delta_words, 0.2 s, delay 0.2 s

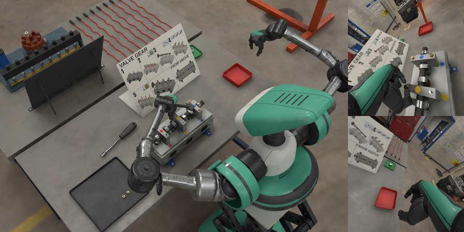R 364 1153 1266, 0 100 0, -43 1 90, 22, tips 15 21 124, 16 72 125, 6 44 74, -10 40 66, -21 39 60. L -29 1249 964, -1 100 -1, -16 -1 -99, 8, tips 18 -31 107, 18 -63 108, 6 -44 74, -10 -40 66, -22 -40 59. Base. Camera 1404, -1 80 61, 100 2 0

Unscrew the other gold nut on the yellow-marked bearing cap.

R right 0 tipaway 0t500500500i500500500m500500500r500500500l500500500 L down 2 away 2 cw 46 tipright 1 open 1t500500500i500500500m500500500l500501500 B500500500
